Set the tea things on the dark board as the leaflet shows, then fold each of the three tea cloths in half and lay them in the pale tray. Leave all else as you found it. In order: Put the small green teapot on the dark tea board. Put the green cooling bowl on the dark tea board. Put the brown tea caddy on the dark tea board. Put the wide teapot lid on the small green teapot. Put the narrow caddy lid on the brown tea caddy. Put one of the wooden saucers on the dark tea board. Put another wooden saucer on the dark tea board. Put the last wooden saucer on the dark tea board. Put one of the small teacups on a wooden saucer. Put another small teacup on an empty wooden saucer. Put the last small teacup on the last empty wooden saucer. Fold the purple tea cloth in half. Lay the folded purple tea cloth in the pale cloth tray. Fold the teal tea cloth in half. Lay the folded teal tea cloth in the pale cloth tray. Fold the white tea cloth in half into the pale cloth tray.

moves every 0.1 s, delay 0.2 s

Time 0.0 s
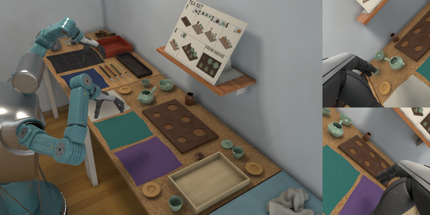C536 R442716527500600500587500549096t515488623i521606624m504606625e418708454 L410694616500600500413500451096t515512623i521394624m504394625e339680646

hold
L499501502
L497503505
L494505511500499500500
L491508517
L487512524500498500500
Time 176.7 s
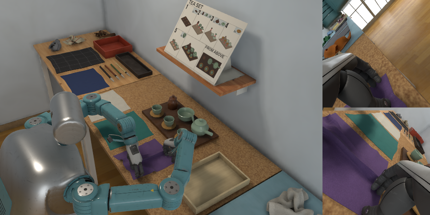C536 R514774517500600501448499585036t515521624i521573625m504572625e513734429 L474774492501600499448501585036t515479625i521428626m504427625e415733567

Rm500501500
hold
Rm500501501
Rt500501500 L500503500t500499500i500502500m500501500
Rt500505500i500496500m500496501 Lt500495500i500506500m500505500
hold
R501505499i500496500m500495500 Lt500494500i500506500m500505500
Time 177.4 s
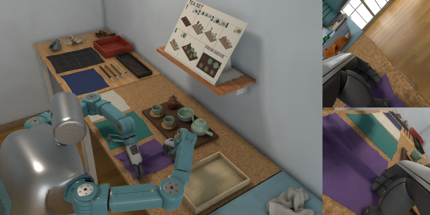C536 R514774517500600501448499585036t515521624i521573625m504572625e513735429 L473774492501600500448501585036t515479625i521428626m504428625e415733567

R501505499t500505500i500496500m500495500 L501504500t500497500i500506500m500505500
Rt500505500i500496500m501500500 Lt500499500i500506500m500505500
R501504499t500505500i500496500m500501500 Li500507500m500505500
Rt500506499i500496500 L501503500i500507500m500505500
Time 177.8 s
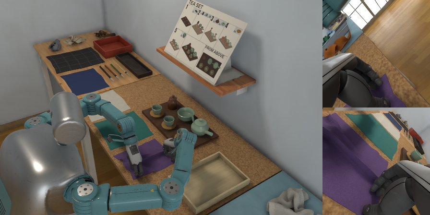C536 R514774517500600501448499585028t515525625i521567625m504569625e513735429 L473774492501600500448501585028t515478625i521436626m504435625e415733567

Rt500506499i500496500 Li500507499m500505500
Rt500504499i500496500 Li500508499m500505500
Rt500501499i500496500 L500504500i500507500m500505500
Rt500501500i500496500 Li500505500m500505500
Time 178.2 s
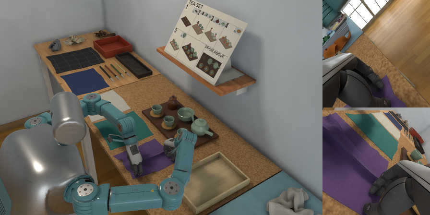C536 R514774517500600501448499585024t515528625i521562625m504571625e513735429 L474774492500600500448501585021t515479625i521444626m504441625e415733567

R500505500i500495500 Li500506499m500505500
Rt500501500i500495500 Lm500505500
Ri500495500 Lm500505500
Ri500495500 Lm500506500
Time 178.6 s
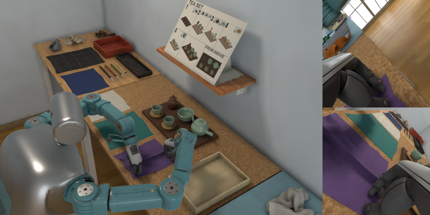C536 R514774517500600501448499585022t515527625i521557625m504570625e513735429 L473774492501600500448501585014t515478625i521451625m504447626e415733567

R500504500i500495500 Lt501487498i500503499m500502499
Ri500495499 Lt500493499i500499500m500501499
Rt500502500i500495499 L501503500t500491499i500499500m500501499
R501505500t501513497i499493497m500497499 Lt501481496i499506498m500505498
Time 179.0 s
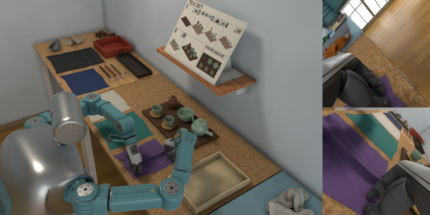C536 R514774517500600501448499585019t515527624i521552626m504570625e513735429 L473774493500600500448500585009t515477625i521454624m504452625e415733567

Rt502522493i499489494m500494498 Lt500494500i501498501m500501501
R500504500t503528490i498486493m501491498 Lt501487497i500502499m500501499
Ri499490495 L501503500t502480494i499508496m500504498
R500503500t503518493 Lt503473490i498514493m501507496
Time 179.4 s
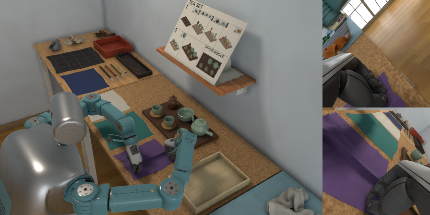C536 R514775517500600501448499585005t515536622i521544623m504566623e513735429 L473774493500600500448501585000t515470624i521456623m504454625e415733567

R501503500t504517494i498487494m500497500 L500503499
Rt505518493i499486493m500497500 L500503499
R501504500t506519493i499485493
Rt506519492m500497499 L501504500
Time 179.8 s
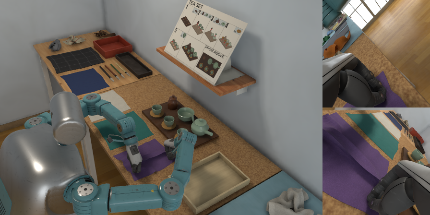C536 R514775517500600501448499585000t512540622i520545624m505560623e513735429 L473775492501600499448501585000t514465623i520457623m506458623e415733567

Rt506518493m500497499 Lt503477491
hold
hold
Rm500498500
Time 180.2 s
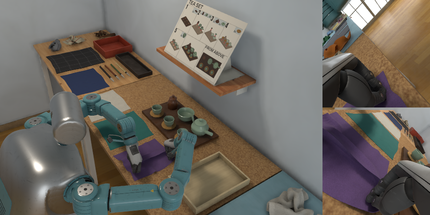C536 R514775517500600501448499585000t511546620i521542622m505557622e513735429 L473775493501600499448501585000t514465623i520457623m506457623e414734567

hold
Rt507514494
hold
R501502500t507514494 L500503500
R501501500 L500502500
R501498500 L501500500
R500496500 L500497500
R500493501m500498499 L500494500
R499491501 L500492501
R499491501t507514494 L500492501
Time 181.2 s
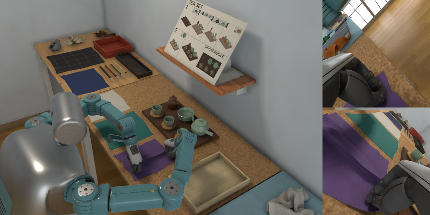C536 R514775517500600500448499585000t511547620i521541622m505557623e513735429 L474774493500600499448501586000t514464623i520457623m506457623e415733567

R500492501 L500493501
R500495501 L499495501
Ri499493495
R500500500 L500500500i498512494m498502498
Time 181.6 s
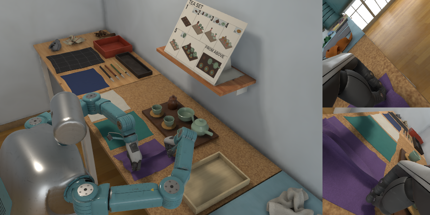C536 R514771517500600501448499585000t511547620i521541622m505557623e513733430 L473771493501600499448501586000t514464623i520457623m506457623e414732567

Ri499492495 L500500500i499509495m499500499
Rt506513494i500492496 Lt503485495i500501499m499498500
Ri501492496m500497499 Lt501504501i501479505m499484504
Lt500527504i504454505m499463507
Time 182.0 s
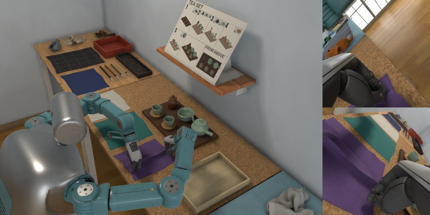C536 R514770517500600501448499585000t510548620i520543622m505557623e513733430 L473770493501600499448501586000t514463623i521457623m505456623e414731567

Rt507512493m500497499 Lt499546502i501446500m499447503
Rt507512493 Lt500543499i499461497
Rt506511493
Lt501512497i499491497m500488497
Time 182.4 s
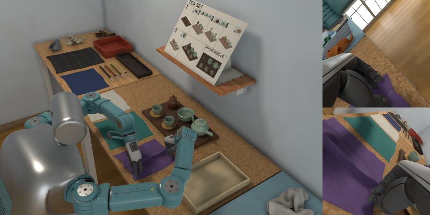C536 R514770517500600501448499585000t508548619i518543622m504558623e513733430 L473770493501600499448501586053t514485627i524414629m504421630e414731567

Ri502492497m500498499
Rt505511494i501493497
Rt503505497i505497499m500499500
Rt503504498i506507503m500502501
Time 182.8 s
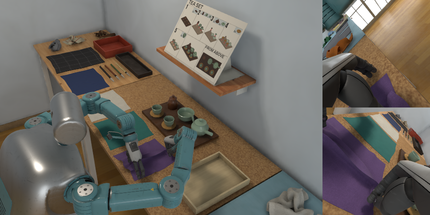C536 R514770517500600501448499585000t508548618i518542622m504558623e513733430 L473770493501600499448501586096t515511623i522395624m504395626e414731567

Rt499485505i506527508m500509504
Rt499457508i503551506m500532505
Rt499446505i501554499m500538503
Rt503456500i500537496m500536498
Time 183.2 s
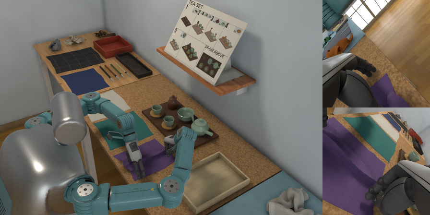C536 R514770517500600501448499585000t510547618i526550626m504561625e513733430 L473770493501600499448501586096t515512623i522394624m504394626e414731567

Rt504476498i498519496
Rt504489498i496508497m500510497
Rt502494499m500504499
hold
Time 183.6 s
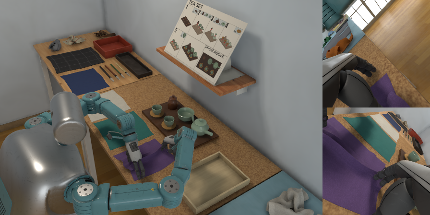C536 R514770517500600501448499585096t511493624i527603625m504603626e513733430 L473770493501600499448501586096t515512623i522394624m504394626e414731567

Rt501499500i499503499
hold
Ri499503499
Rt501500500m500499500
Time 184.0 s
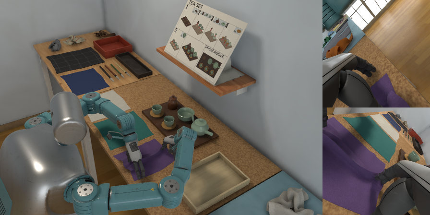C536 R514770517500600501448499585096t514487623i522603625m504607625e513733430 L473770493501600499448501586096t515512623i522394624m504394626e414731567

Rt501505502i499494501m500494500 Lt500495502i499510502m500505500
R500500501500499500500t501510501i499488501m500489500 L501500499t500490502i499515502m500510500
R499501502500497500500t500512501i500488500m500488500 L501501499t500488501i500515501m500511500
R499501502499496500500t500512501i500489500m500488500 L501501498501500500500t500488501i500510500m500511500
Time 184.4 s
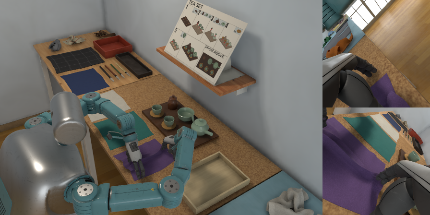C536 R514770517500600501448499585096t515490624i521601625m504603625e513733430 L473770493501600499448501586096t515510624i521400625m504397626e414731567

R499501502499496499500i500489500m500488500 L501501497t501492500i500509500m500511500
R499501502499496499500t500504499i500487500m500488500 L502501497501501501500i500510500m500512500
R498501502499496499500t500502498i500488500m500488500 L502501498t500498498i500510500m500512500
R499502502500496500500t500506499i500488500m500488500 L501501498t500493499i500511499m500512499
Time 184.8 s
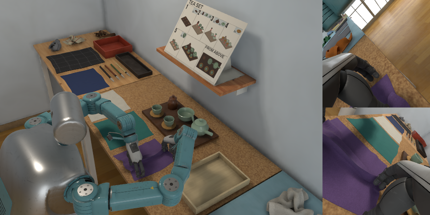C536 R514771518500600500443500582068t515504626i521586626m504588625e513733432 L474771492500600500448500586068t515496626i521415626m504411626e415731566

R499502502500497500500t500509500i500495500m500490500 L501501498t500490500i500505500m500511500
Rt500511500i500496500m500495500 L502502497501500500500t500489500i500505500m500505500
R499502501499498499500t500511500i500498500m500497500 Lt500489500i500503500m500504500
R500503501t500506500i500499500m500499500 L501502499t500499500
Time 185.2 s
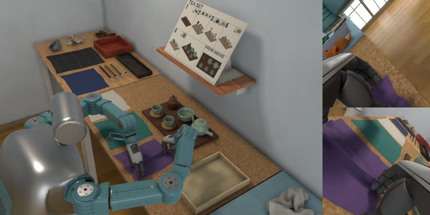C536 R513772519501600499439501579048t515511625i521574625m504574625e513733434 L474771491500600501449499586048t515489625i521426625m504426625e416731565

R500503501t500504499i500494499m500496499 L500503500t500492499i500508499m500506499
R500503500t500501500i500499500m500499500 L500503499500501500500t500497500i500501500m500501500
R500503499t500504500i500498500m500499500 L500503499t500495500i500499500
R500503500t501512498i500494499m500497499 L500503500
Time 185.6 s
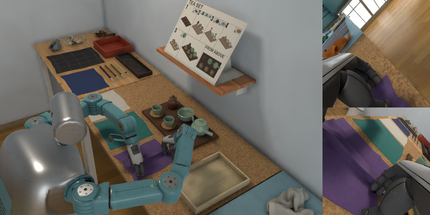C536 R513772519501600498438502578036t515519624i521569625m504571625e512733435 L475772491500600501449499586035t515481624i521432625m504430625e417731565

Rt500501500i500499500m500500501 L500503500
Rt500499500i500503500m500502500 L500502500
hold
Rm500501500 L500501500
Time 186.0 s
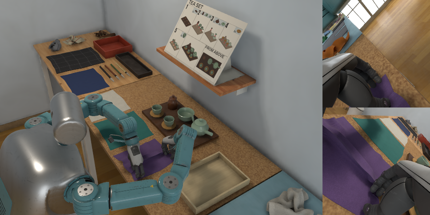C536 R513773519501600498438502578029t515525624i521567625m504570625e512734435 L475773491500600501450499586034t516478624i521429625m504429625e417732564

hold
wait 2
R500501500
R500502500 L500502501
R500503500 L500503501
